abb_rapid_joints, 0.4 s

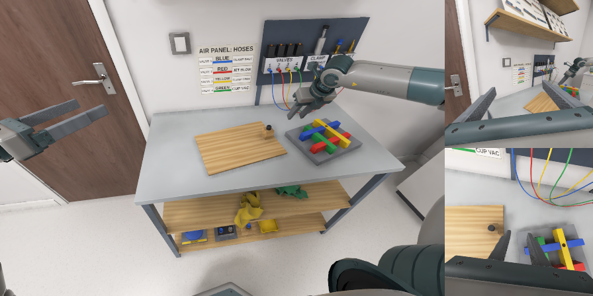R joints 105 72 -109 105 -105 64 45, 649 -507 137, 44 -6 -90, -14 -99 0, 44. L joints 28 30 5 132 -109 68 6, 601 188 334, 68 -73 -7, -71 -68 18, 128. Torso joints 656. Base. Camera 132 -25 583, 67 -20 -71, -29 -96 0
T_ROB_R: MoveAbsJ [105.2,72.0,-109.3,104.6,-105.3,64.3,45.1], vmax, fine, tool0;
T_ROB_R: g_MoveTo 44.2;
T_ROB_L: MoveAbsJ [28.2,30.1,5.5,132.3,-109.0,67.5,5.6], vmax, fine, tool0;
T_ROB_L: g_MoveTo 128.0;
Set_torso [656.0];
Set_base [0.0,0.0,0.0];

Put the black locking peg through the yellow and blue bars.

T_ROB_R: MoveAbsJ [103.3,60.4,-110.3,105.7,-109.7,67.7,65.9], vmax, fine, tool0;
T_ROB_L: MoveAbsJ [28.1,30.0,5.5,132.4,-108.9,67.5,5.6], vmax, fine, tool0;
Set_base [0.0,0.1,0.0];
